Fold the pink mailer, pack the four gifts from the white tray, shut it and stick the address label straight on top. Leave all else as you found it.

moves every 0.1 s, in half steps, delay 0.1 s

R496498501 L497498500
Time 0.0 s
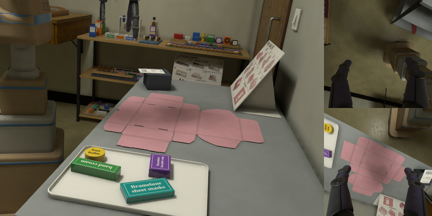C520 R480535526500600500475500597126t500426646i500574647e429460508 L421548722500600500525500403126t500575646i500426647e397453675

B501496497
B502487488
R499498499 B504475477
B505462465
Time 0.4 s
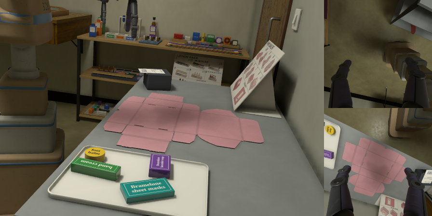C520 R479534519500600499478500598126t500426646i500574647e428460501 L427548717500600499522499402126t500575646i500426647e401453669

L500494492 B507451455
B508443448
B508436442
R497496500 B508434440
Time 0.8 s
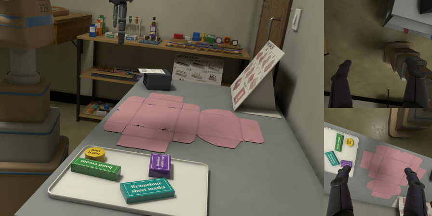C520 R474535480500600500492500600126t500426646i500574647e420460471 L450548684500600500508500400126t500575646i500426647e418453642

B508433439
B508438443
B507444449
B506451455
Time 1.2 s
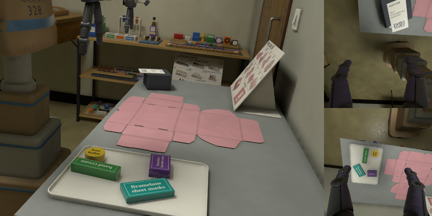C520 R461535438500600500509500600126t500426646i500574647e406460438 L470548642500600500491500400126t500575646i500426647e432453606

B505464467
B504475477
B502489490
hold
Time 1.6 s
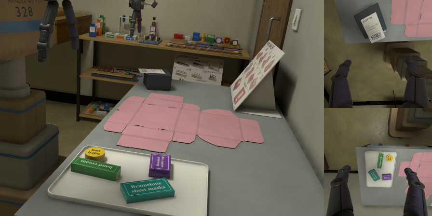C520 R453535420500600500516500599126t500426646i500574647e398460425 L477548624500600500484500401126t500575646i500426647e436453591

hold
hold
hold
R497500497 L497498497
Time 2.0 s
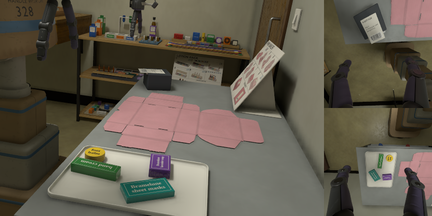C520 R453535421500600500516500599126t500426646i500574647e398460425 L477548624500600500484500401126t500575646i500426647e436453591

R499506501e505502509 L499508501e506512503
R498520504e502510514 L498522504e506526503
R498536504e502524514 L498540504e507542502
R497550503e502534511 L497550503e508550500
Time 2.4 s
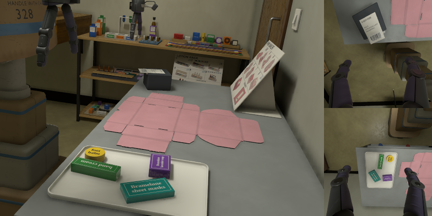C520 R453540421500600500516500599126t500426646i500574647e398462426 L477553625500600500484500401126t500575646i500426647e437458591

R497554503e502538509 L499554501e510552499
R497546503e502538509 L499546501e507548499
R497540503e504538507 L499542501e506546500
R496534501e504534510 L497536503e503544500
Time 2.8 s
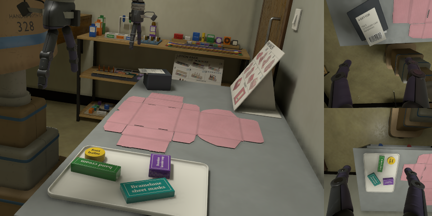C520 R453550421500600500516500599126t500426646i500574647e397470427 L477563624500600500484500401126t500575646i500426647e438468591

R499522501e502526514 L497524503e497536500
R497508503
hold
hold
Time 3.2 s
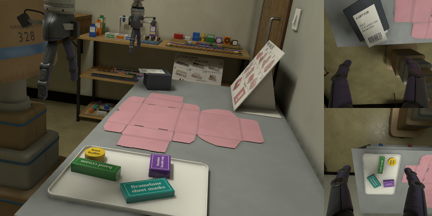C520 R453553421500600500516500599126t500426646i500574647e397473429 L477566625500600500484500401126t500575646i500426647e437472591

hold
R499498501
Lt500497502i500502501
Lt500473509i500508504
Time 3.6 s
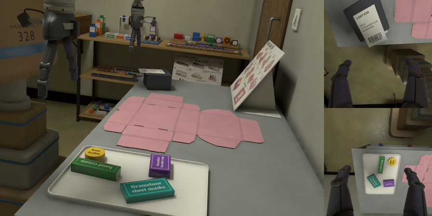C520 R453553421500600500516500599126t500426646i500574647e397473429 L477566625500600500484500401126t500574646i500426647e437472591

Lt500439509i500530509
Lt500413496i500553509
Lt500411475i500554505
Lt500441474i500537501
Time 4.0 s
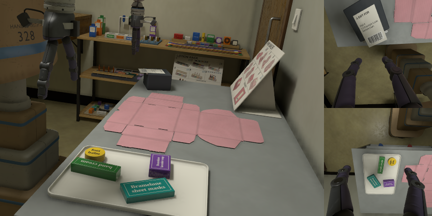C520 R453553421500600500516500599126t500426646i500574647e397473429 L477566625500600500484500401002t500488648i500469657e437472591

Li500517499
Lt500482487
Lt500486489i500519499
Rt500503501i500499501 Lt500488489i500519499
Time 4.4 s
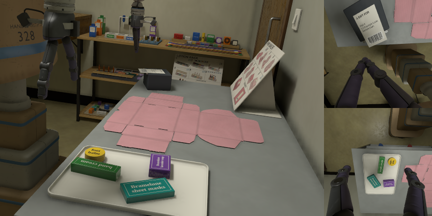C520 R453553421500600500516500599126t500426646i500574647e397473429 L477566625500600500484500401000t500476642i500466658e437472591

Rt500521508i500492504 Lt500486487i500518499
Rt500555510i500470509 Lt500484486i500516499
Rt500583499i500448509 Lt500483484
Rt500589480i500447505 Lt500484485i500514500
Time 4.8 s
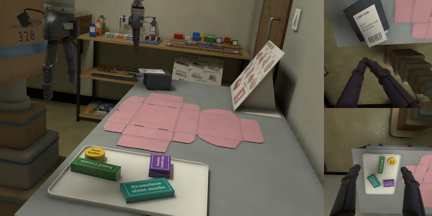C520 R453553421500600500516500599057t500476657i500550655e397473429 L477566625500600500484500401000t500477642i500467658e437472591

Rt500565473i500464501 Lt500484484i500515499
Lt500486486i500514500
Rt500519487 Lt500488487i500515500
Rt500517486i500482499 Lt500489487i500513500
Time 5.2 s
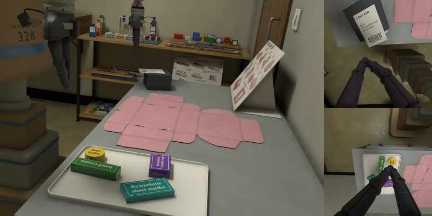C520 R453553421500600500516500599000t500524643i500533658e397473429 L477566625500600500484500401000t500477641i500466658e437472591

Rt500513489i500482499 Lt500486485
R496494496501502499500t500515486i500482499 Lt500487486i500511500
R493490487503504494500t500517485i500483499 Lt500485485i500510500
R488484475506510489500t500517484i500485499 Lt500486486i500510500
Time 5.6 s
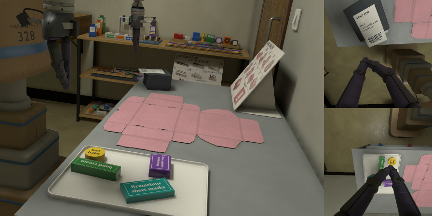C520 R453553420501600501517499599000t500523643i500533658e396473428 L477566625500600500484500401000t500480641i500468658e437472591

R483478464509514486500t500516485e460500477 Lt500488488
R478476455513516482500t500515485i500486500e450502475 Lt500487487i500509500
R474476451518518478500t500515484i500485499e438510468 Lt500486486
R469482449521520475500t500514485i500486500e429522459 Lt500487487
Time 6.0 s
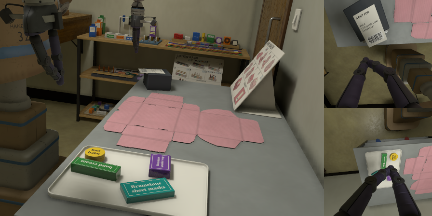C520 R449549411514599510527487595000t500523641i500534658e384474422 L477567625500600500484500401000t500480640i500468658e437472591

R468486448527522473500t500513486e421532453 Li500507500
R468496453532520470500t500511487i500487500e420546452 Lt500487488
R473508465535516467500t500513486i500487500e423562452 Lt500489490
R480518478540514466500t500512488i500489500e427580450
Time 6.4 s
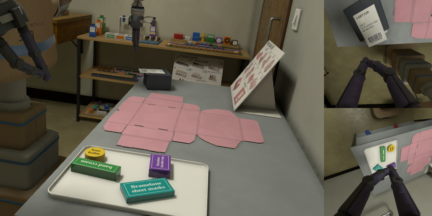C520 R444548402537589528534460585000t500521641i500532658e366484412 L477566624500600500484500401000t500480640i500468658e437472591

R495526494541508465500e442594452 Lt500489491
R511532515545502464500i500491500e459606456 L499498501
R530532538544496465500t500512489e480610464 Lt500489491i500507499
R547528557542490466500 Lt500489491
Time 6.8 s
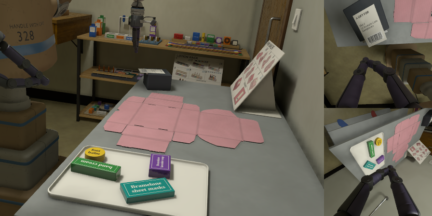C520 R446554404557565551522429567000t500520641i500532658e356504403 L477566624500600500484500401000t500480641i500468658e437472591

R564522575541486465500t500511490i500492500 Lt500489491i500508499
R573508588537482466500t500511489i500493500 Li500509498
R579494604532476470500t500511490e567592490 Lt500485488i500507498
R579480615527472473500e584578496 Lt500487490
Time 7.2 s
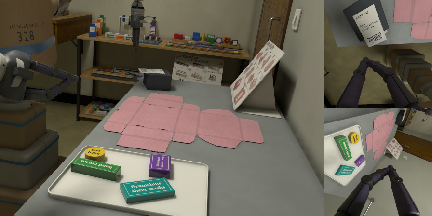C520 R461556422560534572496411546000t500520640i500532658e364525399 L477566624500600500484500401000t500478639i500469657e437472591

R582468621519470474500t500513489i500493499e596558507 Lt500487489i500509498
R578466608511478479500i500493499e590534512 Lt500492493i500514498
R578464594503484483500t500511491i500492499e591516516 L497498503t500492493i500512499
R575464581499490487500t500512490i500493499e584498517 Lt500492492i500511500
